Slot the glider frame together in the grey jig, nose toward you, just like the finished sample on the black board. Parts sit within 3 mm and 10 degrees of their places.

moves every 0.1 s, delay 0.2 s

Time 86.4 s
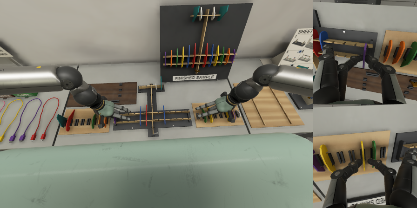C563 R580656316486599499401486494011t500485645i523598633m500514646r477596635e639551273 L442650309514599501401514495000t500507644i523416643m500492646r477422645e368550286

hold
L499501499
L499503498
Ri500504496 L499504498
L499505499501500500500
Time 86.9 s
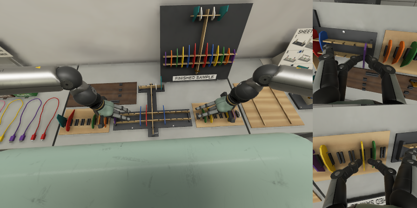C563 R580656316486599499401486494011t500485645i523598634m500514646r477596635e639551273 L442651309514599501401514495000t500507644i523416643m500492646r477422645e368550286

L499505499
L499505499
L500505499
Ri500504497 L500505499
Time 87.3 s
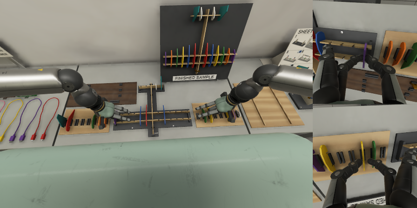C563 R580656316486599499401486494011t500485645i523597634m500514646r477596635e639551273 L442653309514599502401514495000t500507644i523416643m500492646r477422645e368552286

L500505499
L500505499
Ri500504496 L500505499
L500505499
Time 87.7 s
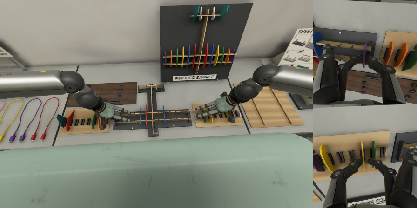C563 R580656316486599499401486494011t500485645i523599632m500514646r477596635e639551273 L442656309514599502401514495000t500507644i523416643m500492646r477422645e368553286

Ri500504497 L500505499
Ri500503498 L499504499
Ri500503497 L499501499
hold
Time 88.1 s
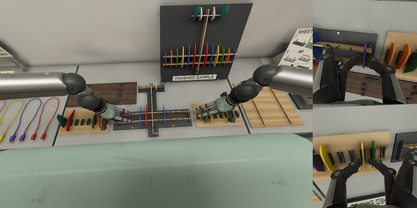C563 R580656316486599499401486494011t500485645i523601631m500514646r477596635e639551273 L442658309514599502401514495000t500507644i523416643m500492646r477421645e368554286

Ri500502498
Lt500482490m500529483
Lt500491496i500498499m500515493r500501500
L500499499t500501500i500499500m500501500r500500501
Lm500499500r500500501
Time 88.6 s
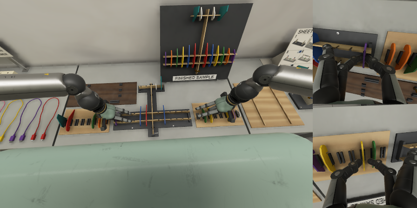C563 R580656316486599499401486494011t500485645i523601631m500514646r477596635e639551273 L442658309514599502401514495000t500507644i523416643m500492646r477421645e368554286

Lr500501500
Lt500500499i500501500m500500499r500499499
Lt500502500i500498499m500499500
Lt500505500i500498499m500497500r500496498
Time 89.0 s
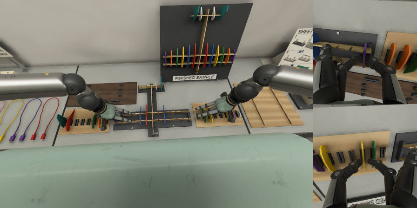C563 R580656316486599499401486494011t500485645i523601630m500514646r477596635e639551273 L442658309514599502401514495002t500509644i523415643m500490647r477420645e368554286

Lt500506500i500499500m500496500
L500494499t500503500i500499499m500498500
L500485499t500502500i500492494r500490494
L494483500i500488491r500487492
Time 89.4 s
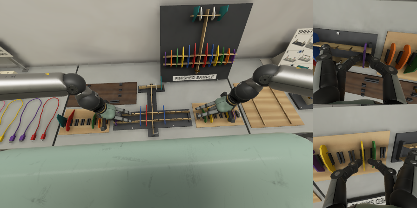C563 R580656316486599499401486494011t500485645i523601630m500514646r477596635e639551273 L442658309514599502401514495009t500513644i523414642m500487646r477417643e368554286

L485488499t500501501i500487490r500487491
L474495498499500499500t500501501i500491493r500490492
L465502497i500494495r500493494
L466507498500500499500t500501500
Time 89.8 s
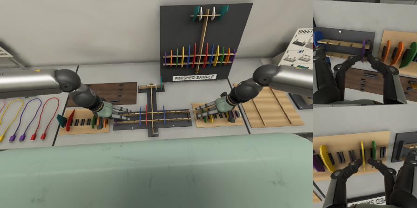C563 R580656316486599499401486494011t500485645i523601630m500514646r477596635e639551273 L437652309514599502401514495010t500515645i523402633m500486646r477404635e363551279

L476509498i500498498r500497497e492499482
L487508499
L496503500500500500500
hold
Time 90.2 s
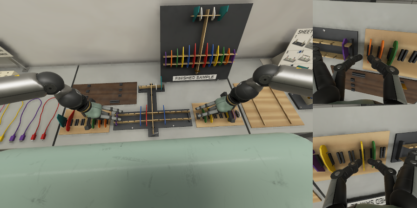C563 R580656316487599499401487494011t500485645i523601630m500514646r477596635e639551274 L425655308516599502401516495011t500516645i523398630m500486646r477399630e359551270

hold
L500500499
L500506499
L501513498
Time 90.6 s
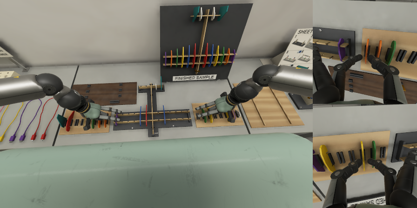C563 R580656316487599499401486494011t500485645i523601630m500514646r477596635e639551273 L425656308516599501401516495011t500516645i523398629m500486646r477398629e359551270

L501514498
L500511499
L499506499
hold
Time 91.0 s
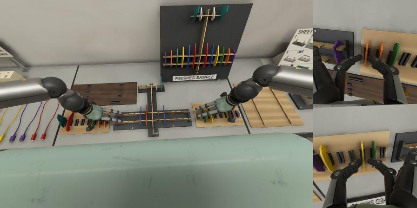C563 R580656316487599499401486494011t500485645i523601630m500514646r477596635e639551273 L425662308516599501401516495011t500516645i523398629m500486646r477398629e360554271

L500500499
hold
Lt500499500m500501500
L499500499t500495500m500505500
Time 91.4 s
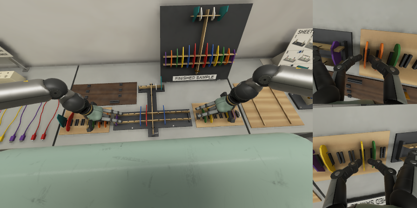C563 R580656316487599499401486494011t500485645i523601630m500514646r477596635e639551273 L425662308516599501401516495011t500516645i523398629m500486646r477398629e360554272

hold
Lt500495500m500505500
Lt500495500m500505500
Lt500495500m500505500
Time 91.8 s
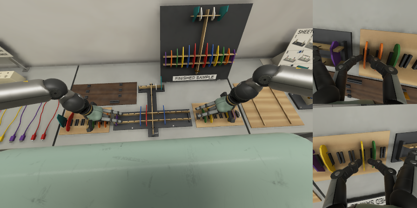C563 R580656316487599499401486494011t500485645i523601630m500514646r477596635e639551273 L425662308516599501401516495003t500512645i523398629m500491647r477398629e360554271

Lt500496498i500500501m500507497r500500501
Lt500489494i500504504m500519490r500502502
L500498500t500482489i500506505m500529481r500506505
L500487500t500480488i500508506m500530480r500506505
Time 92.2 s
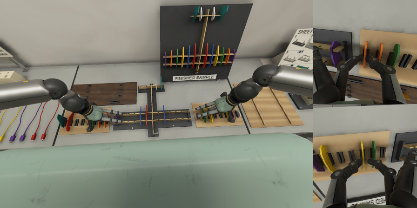C563 R580656316487599499401486494011t500485645i523601630m500514646r477596635e639551273 L425662308516599501401516495000t500510645i523398629m500493647r477398629e360554271

L504474500t500480489i500507505m500531480r500506505
L519471500i500507505r500506505
L535475500i500507504r500507505
L545483502i500507504r500507504e523494543
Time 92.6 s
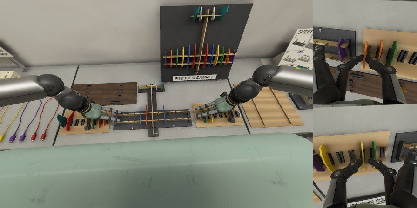C563 R580656316487599499401487494011t500485645i523601630m500514646r477596635e639551274 L428654309516599502401516495000t500508644i523407637m500493646r477405635e360551272

L548490502t500481490i500507504r500507504e530496548
L540498501i500507504r500507504e529501540
Re499499502 L527504500500500500500i500507503r500507504
L513503499i500507503r500507504
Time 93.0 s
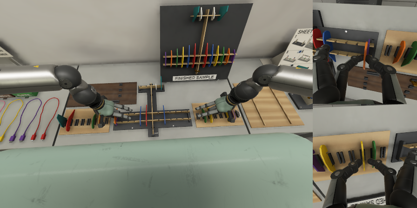C563 R580655316486599499401486494011t500485645i523601630m500514646r477596635e639551273 L447649309515599501401515495000t500508644i523415642m500493646r477413640e370549290

R499498499500500500500 L504501499r500506503
hold
hold
R499500500
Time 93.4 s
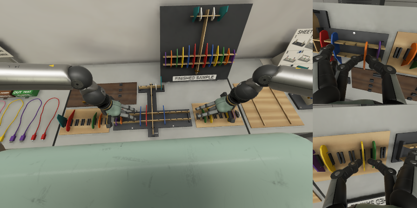C563 R580656316486599499401486494011t500485645i523601630m500514646r477596635e639551273 L451651309515599501401515495000t500508644i523422644m500493646r477421644e374550294

R499502500 L499501499
R499504499 L498504499
R499505499 L498506499
R499505499 L499505499
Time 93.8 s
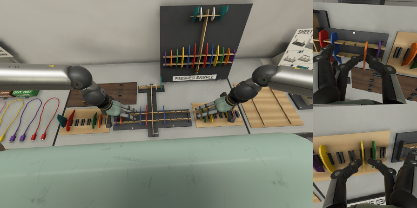C563 R580657316486599499401486494011t500485645i523601630m500514646r477596635e639551274 L450652309515599501401515495000t500508644i523422644m500493646r477421645e373551293

R500505499 L500505499
R500505499 L500505499
R500505499 L500505499
R499504499 L499505499
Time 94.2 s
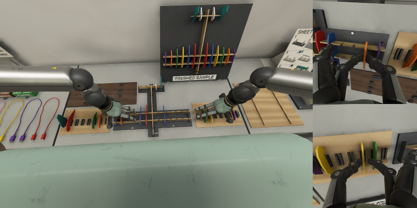C563 R580660316486599499401486494011t500485645i523601630m500514646r477596635e638552275 L450654309515599501401515495000t500508644i523422644m500493646r477421645e374552294

R499504499 L499505499
R500503499 L499505499501500500500
R500502499 L500505499
L500505499
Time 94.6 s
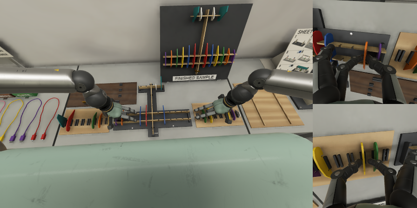C563 R579662316486599499401486494011t500485645i523601630m500514646r477596635e638552276 L450657309515599502401515495000t500508644i523422644m500493646r477421645e374554294

R499500499 L499504499
hold
hold
hold
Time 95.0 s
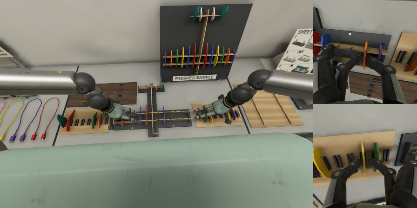C563 R579662316486599499401486494011t500485645i523601630m500514646r477596635e638553276 L450658309515599502401515495000t500508644i523422644m500493646r477421645e374555294

R501500500t500503500i500501499m500497500r500507494 L500500499t500490496m500517492
Rt500504500m500495500 Lt500501500m500501500
R501499499t500504500 Lm500499500
Rt500504500i500502498m500495500
Rt500504500m500495500 Lt500500499m500500499
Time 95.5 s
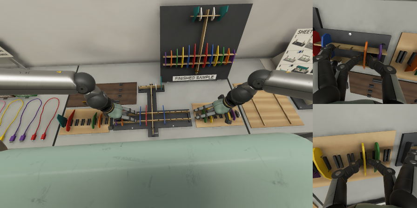C563 R580662316486599499401486494005t500488645i523600631m500510647r477600632e638553276 L450658309515599502401515495001t500510644i523422644m500492647r477421645e374555294

Rt500504500m500495500 L500499499t500501500i500498499m500499500r500498499
Rt500503499i500502498m500493497 Lt500505500i500497499m500496500r500497499
R500498499t500511495i500499500m500482490r500499501 L499497499m500495499
R499488499t500518490i500497503m500471482r500496503 L499489500i500495498m500497500r500496498
